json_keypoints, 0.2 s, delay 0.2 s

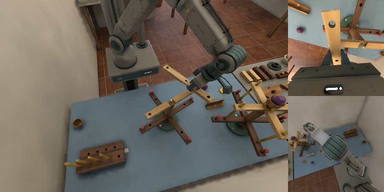R 458 278 297, -30 -15 -94, 45 -89 0, 29. Base. Camera 767 -11 799, -53 9 -84, 24 97 -5
{"arm": {"points": [493.9, 296.2, 410.3, 446.5, 300.3, 297.4, 469.0, 256.1, 297.3]}, "base": [0.0, 0.0, 0.000]}

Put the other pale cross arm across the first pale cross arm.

{"arm": {"points": [543.7, 232.1, 409.1, 502.4, 229.1, 296.0, 508.5, 209.6, 296.1]}, "base": [0.0, 0.1, 0.000]}
